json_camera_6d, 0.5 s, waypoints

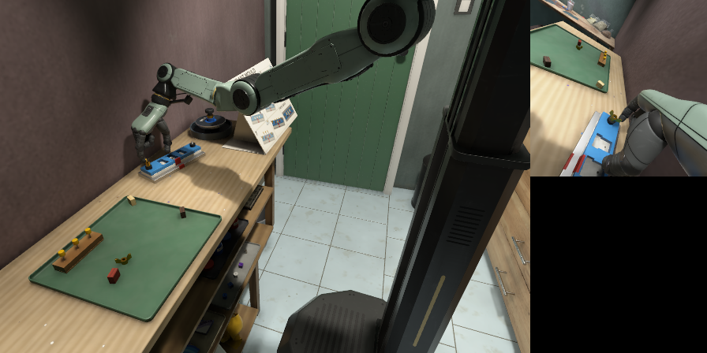R -377 -83 1093, 2 85 53, -66 41 -63, 50, tips 19 11 149, 20 107 150, 8 52 89, -13 49 79. Base. Camera 585, -2 -84 -54
{"arm": {"position": [-0.377, -0.083, 1.093], "rotation": [0.751, 0.340, -0.565, -0.659, 0.412, -0.629], "gripper": 0.050, "thumb": [0.019, 0.011, 0.149], "index": [0.020, 0.107, 0.150], "middle": [0.008, 0.052, 0.089], "ring": [-0.013, 0.049, 0.079]}, "base": [0.000, 0.000, 0.000]}

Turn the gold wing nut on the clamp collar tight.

{"arm": {"position": [-0.346, -0.079, 1.085], "rotation": [0.749, 0.344, -0.566, -0.662, 0.412, -0.626], "gripper": 0.047, "thumb": [0.020, 0.011, 0.148], "index": [0.019, 0.100, 0.149], "middle": [0.008, 0.053, 0.089], "ring": [-0.013, 0.049, 0.079]}, "base": [0.000, 0.000, -0.001]}
